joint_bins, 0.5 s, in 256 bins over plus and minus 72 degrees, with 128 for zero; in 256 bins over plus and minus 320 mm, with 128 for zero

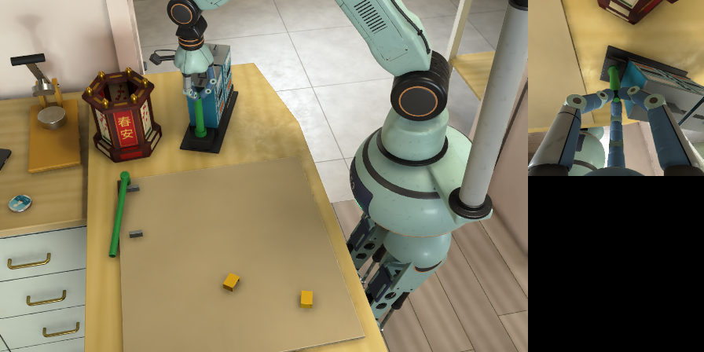R joints 27 29 95 -2 52 97, 463 -248 175, -2 -5 -100, -54 -84 6, 9, tips 0 -12 146, 13 5 147, -10 6 147. Torso joints 316. Base. Camera 524 940 1046, -14 -70 -70, -98 19 1

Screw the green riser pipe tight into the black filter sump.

119 126 135 100 120 111 60 128 122 128 131 130 128 124 130 128 128 128 128 128
